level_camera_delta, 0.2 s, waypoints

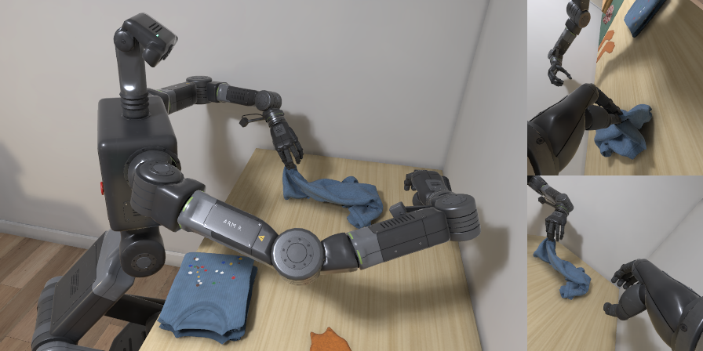R 350 561 776, 3 82 57, 5 -57 82, 43, tips 15 18 125, 21 76 125, 4 76 125, -12 77 122, -27 79 109. L 81 672 1122, 38 92 -7, -8 11 99, 0, tips 12 -42 125, 22 -50 126, 7 -53 127, -13 -47 121, -28 -48 109. Base. Camera 791, 0 54 84, 100 1 0

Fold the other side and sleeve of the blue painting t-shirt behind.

R500500500500500500499t500500499i500500500m500499500r500500500l500500500 L440546503501498508500t509458478i496523488m498514492r500500500l500499500 B500500500
